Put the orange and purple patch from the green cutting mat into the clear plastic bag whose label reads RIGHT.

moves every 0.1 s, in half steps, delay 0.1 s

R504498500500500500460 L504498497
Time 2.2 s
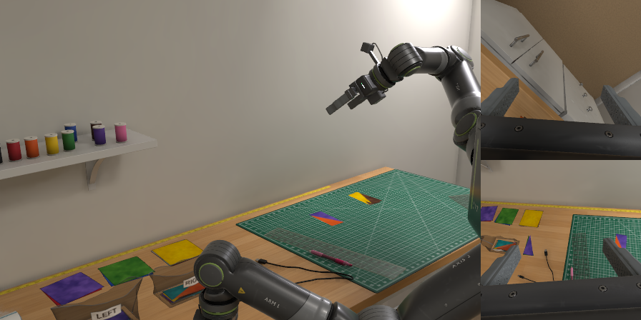C517 R567575605437563545562506579110e652551632 L491663451500600500488500401110e557634434

R493506505497500501460e485520508
R472518515494500504460e490512506
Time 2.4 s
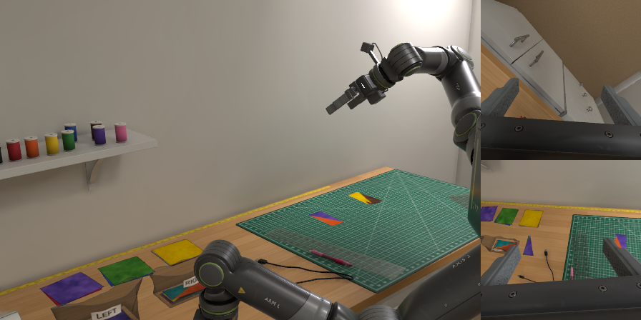C517 R567575606437563545562506578110e652551632 L491663451500600500488500401110e557634434

R453534528490500506500e501494498
R444546541487502507460e495504502 L501500498
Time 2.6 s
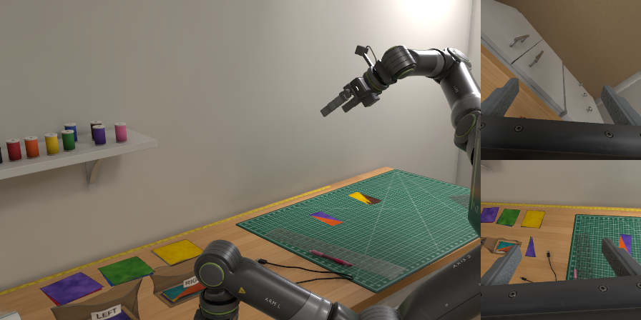C517 R564577607436563544562508578108e651553633 L491663451500600500488500401110e557634434

R446554549487504507460e484538514
R453562554487506507460e474580525
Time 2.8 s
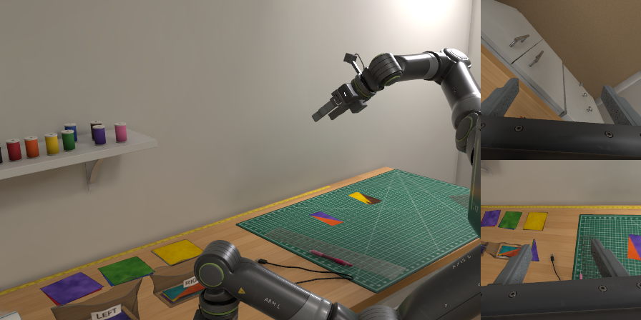C517 R555583613435564541562515577072e651553633 L491663451500600500488500401110e557634434

R462568557490508506471
R472572560494508504500
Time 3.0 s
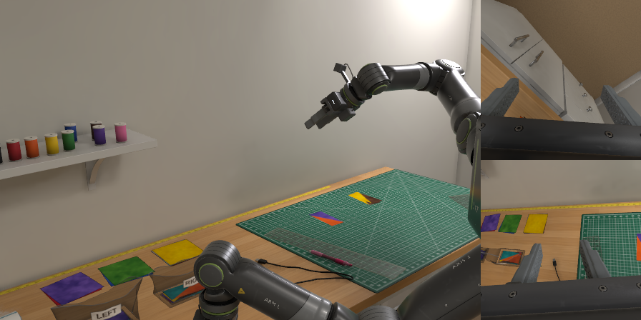C517 R549591619434564539564520574043e648560635 L491663451500600500488500401110e557634434

R484574559496508503500
R495576558497510501500
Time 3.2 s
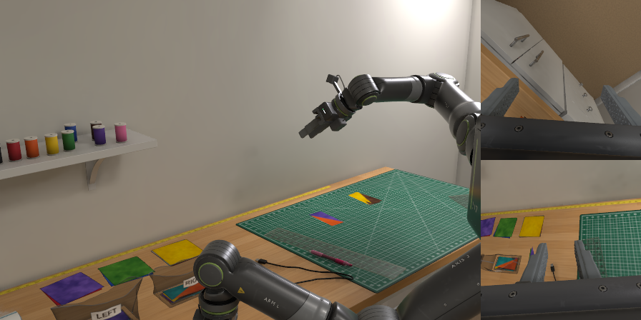C517 R546599626435565540566522572035e647569637 L491663452500600500488500401110e557634434

R504578558498510499500
R510580556500510500500
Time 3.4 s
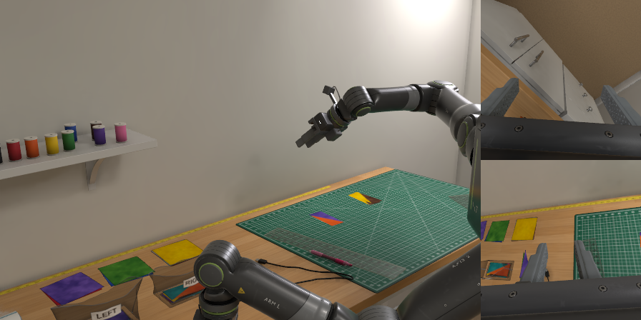C517 R545608633437565541569523569035e648575638 L491663451500600500488500401110e557634434

R517580555501510498500
R524580555502510496500
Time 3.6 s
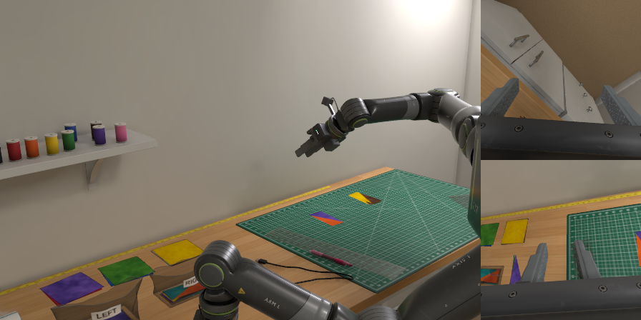C517 R545615637438565543570523567035e649580638 L491663451500600500488500401110e557634434

R529578553502510496500
R536578549504508496500
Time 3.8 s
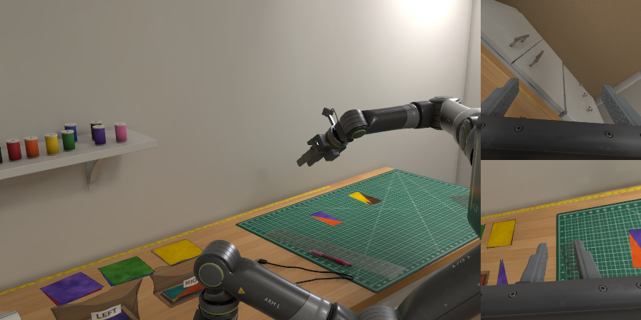C517 R547625644440566546573522565035e651586638 L491663451500600500488500401110e557634434

R543576548505508494500
R547576544504508493500
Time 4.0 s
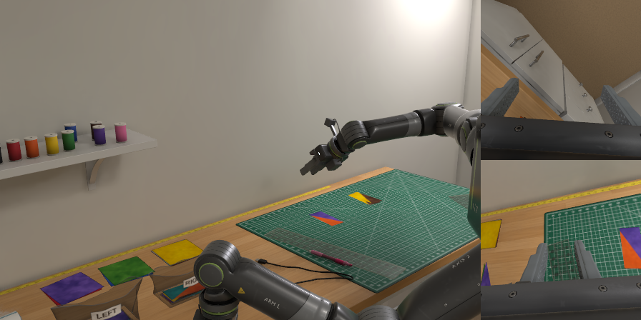C517 R552636651444567549576519562035e654591637 L491663451500600500488500401110e557634434

R551574541504508493500
R556574539506508492500
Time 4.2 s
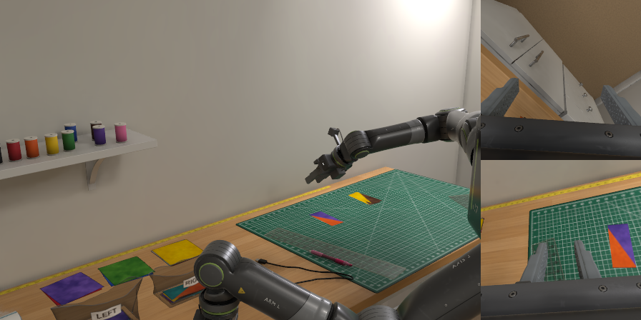C517 R557645656447568551578516560035e657595636 L491663451500600500488500401110e557634434

R560572537506508492500
R563570534504506491500
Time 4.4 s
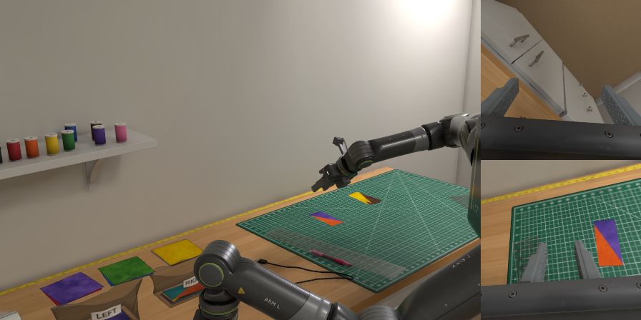C517 R563654661451568555581512558035e661599635 L491663451500600500488500401110e557634434

R569568532505506489500
R572566530505506489500
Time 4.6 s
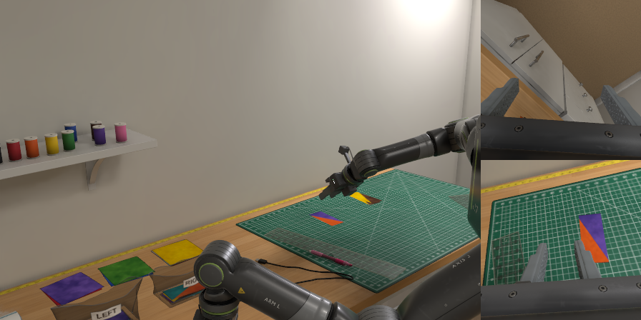C517 R570662665455569557582508556035e665602634 L491663451500600500488500401110e557634434

R563556522504504491500
R547540517504502493500
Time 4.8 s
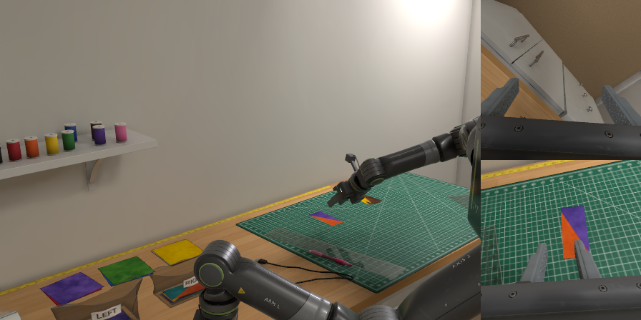C517 R578669668459569559584503555035e669605632 L491663451500600500488500401110e557634434

R529522510503502495500
R513508502
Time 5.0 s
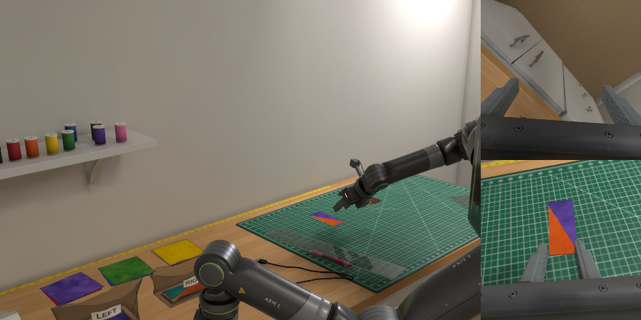C517 R581673670460569560584501554035e671607630 L491663451500600500488500401110e557634434

hold
hold
